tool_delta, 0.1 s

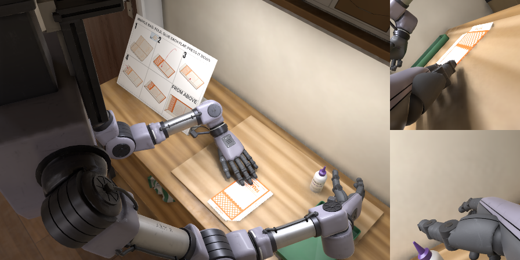R 406 929 596, -20 46 86, 97 0 23, 62, tips 70 48 111, 28 126 112, 5 124 122, -12 52 105, -27 40 81. L 124 1057 756, 21 97 -11, -49 20 85, 30, tips 56 -103 74, 30 -143 97, 5 -154 102, -20 -145 98, -44 -120 89. Base. Camera 1033, 0 75 66, 100 0 0

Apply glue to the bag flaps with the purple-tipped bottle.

R500499500500500500468t488554465i502516486m500528481r492593493l483578508 L503504505496500500485t500500500i499506506m499506506r500501500l499497496 B500500500
